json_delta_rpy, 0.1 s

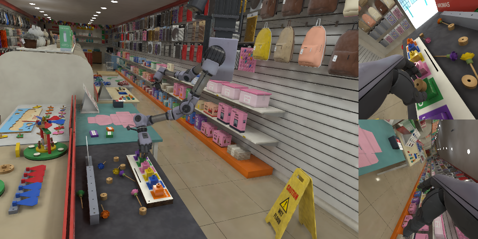R 542 -698 329, -35 -46 -82, 62 -77 16, 96, tips 15 -12 123, 26 105 124, 5 106 125, -16 106 122, -40 102 103. L 419 328 94, 1 0 -100, 57 -82 1, 39, tips 15 -19 124, 23 -74 125, 5 -74 126, -11 -41 66, -27 -38 59. Base. Camera 52 1654 745, 11 -95 -28, -99 -14 8

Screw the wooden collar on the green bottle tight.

{"left": {"rotation": {"roll": -0.4, "pitch": -0.1, "yaw": 12.0}}}
